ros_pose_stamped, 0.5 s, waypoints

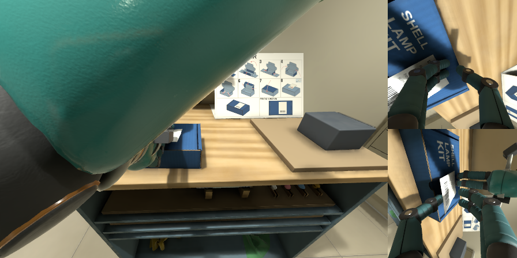R 436 73 119, 85 -2 -52, 52 -2 85, 27, tips 0 -25 145, 12 19 147, -12 19 146. L 556 72 86, 20 -8 -98, 88 -42 22, 12, tips 0 16 146, 12 -13 147, -12 -14 147. Base. Head 0 31. Camera 197 0 276, 85 0 -52, 0 -100 0
right_pose: {position: {x: 0.4362, y: 0.0727, z: 0.1186}, orientation: {x: 0.626, y: 0.608, z: 0.343, w: 0.347}}
right_gripper: {position: 0.0272}
right_thumb: {thumb_x: 0.0000, thumb_y: -0.0252, thumb_z: 0.1445}
right_index: {index_x: 0.0115, index_y: 0.0191, index_z: 0.1469}
right_middle: {middle_x: -0.0115, middle_y: 0.0191, middle_z: 0.1462}
left_pose: {position: {x: 0.5565, y: 0.0717, z: 0.0859}, orientation: {x: 0.841, y: 0.530, z: 0.062, w: 0.089}}
left_gripper: {position: 0.0117}
left_thumb: {thumb_x: 0.0000, thumb_y: 0.0157, thumb_z: 0.1456}
left_index: {index_x: 0.0115, index_y: -0.0127, index_z: 0.1467}
left_middle: {middle_x: -0.0115, middle_y: -0.0136, middle_z: 0.1466}
base: {forward: 0.0000, left: 0.0000, turn_left: 0.000}
head: {pan: -0.002, tilt: 0.549}

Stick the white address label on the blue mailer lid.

right_pose: {position: {x: 0.4266, y: 0.0731, z: 0.1336}, orientation: {x: 0.624, y: 0.602, z: 0.347, w: 0.357}}
right_gripper: {position: 0.0256}
right_thumb: {thumb_x: 0.0000, thumb_y: -0.0220, thumb_z: 0.1451}
right_index: {index_x: 0.0115, index_y: 0.0194, index_z: 0.1469}
right_middle: {middle_x: -0.0115, middle_y: 0.0201, middle_z: 0.1462}
left_pose: {position: {x: 0.5565, y: 0.0741, z: 0.0765}, orientation: {x: 0.841, y: 0.530, z: 0.062, w: 0.087}}
left_gripper: {position: 0.0198}
left_thumb: {thumb_x: 0.0000, thumb_y: 0.0156, thumb_z: 0.1456}
left_index: {index_x: 0.0115, index_y: -0.0217, index_z: 0.1497}
left_middle: {middle_x: -0.0115, middle_y: -0.0213, middle_z: 0.1496}
base: {forward: 0.0001, left: -0.0001, turn_left: 0.000}
head: {pan: 0.000, tilt: 0.548}
